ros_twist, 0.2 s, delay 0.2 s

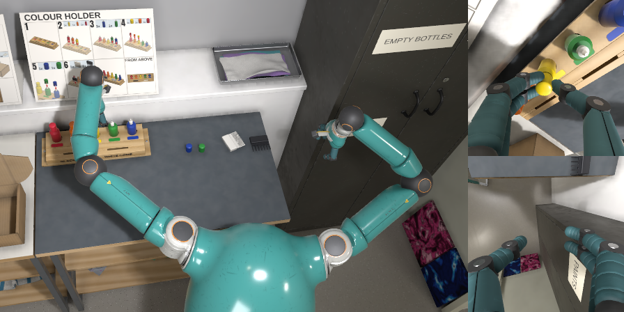R 451 -220 222, 25 6 -97, 94 22 26, 53, tips 0 -36 145, 12 34 147, -12 34 147. L 546 567 115, 0 11 -99, -54 -84 -9, 10, tips 0 15 144, 12 -10 146, -12 -15 146. Base. Camera -494 200 1526, 56 -8 -83, 3 -99 11

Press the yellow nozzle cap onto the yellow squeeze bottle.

right_twist: {linear: {x: 0.000, y: 0.000, z: 0.000}, angular: {x: 0.00, y: 0.00, z: 0.00}}
right_gripper: {position: 0.053}
right_thumb: {thumb_x: 0.000, thumb_y: 0.000, thumb_z: 0.000}
right_index: {index_x: 0.000, index_y: 0.000, index_z: 0.000}
right_middle: {middle_x: 0.000, middle_y: 0.000, middle_z: 0.000}
left_twist: {linear: {x: 0.001, y: 0.000, z: -0.017}, angular: {x: -0.02, y: 0.03, z: 0.00}}
left_gripper: {position: 0.000}
left_thumb: {thumb_x: 0.000, thumb_y: 0.000, thumb_z: 0.000}
left_index: {index_x: 0.000, index_y: 0.000, index_z: 0.000}
left_middle: {middle_x: 0.000, middle_y: 0.000, middle_z: 0.000}
cmd_vel: {linear: {x: 0.000, y: 0.000}, angular: {z: 0.00}}
